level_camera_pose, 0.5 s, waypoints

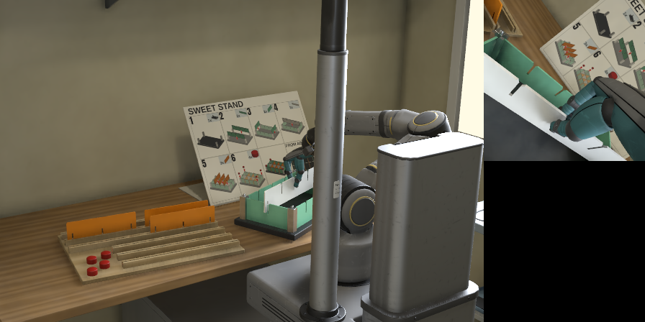R 142 651 1848, -1 100 -1, -72 0 70, 0, tips 12 31 104, 18 41 105, 4 44 104. Base. Camera 1597, 0 30 95, 100 0 0
R536663712499600499428500570000t500500500i500500500m500500500 B500500500

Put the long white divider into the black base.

R536666712499600500428500569000t503512496i499496498m500497499
